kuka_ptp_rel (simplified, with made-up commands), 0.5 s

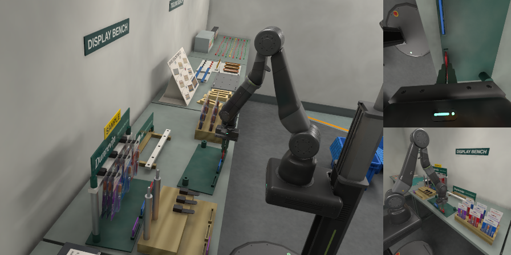R joints 11 38 115 1 27 -98, 386 -128 50, 0 1 -100, 100 -5 0, 3. Torso joints 524. Base. Camera 333 1250 880, 14 -87 -47, -97 -21 10

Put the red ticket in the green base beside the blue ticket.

PTP_REL {A1 -0.06, A2 0.66, A3 0.09, A4 0.02, A5 -0.75, A6 0.04}
GRIP(0.0)
